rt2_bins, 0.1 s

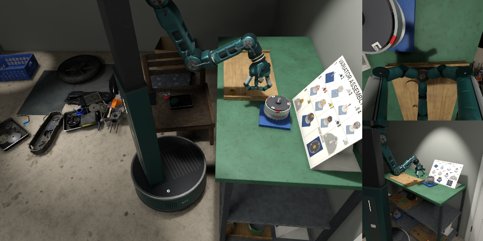R 425 -269 94, 0 0 -100, -45 89 0, 23, tips 0 -20 136, 17 10 135, -17 10 135. Base. Camera -290 -1075 964, 25 65 -72, 91 -42 -6

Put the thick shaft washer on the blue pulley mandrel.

0 130 112 135 128 128 128 241 128 128 128 128 128 128 128 128 128 128 128 128
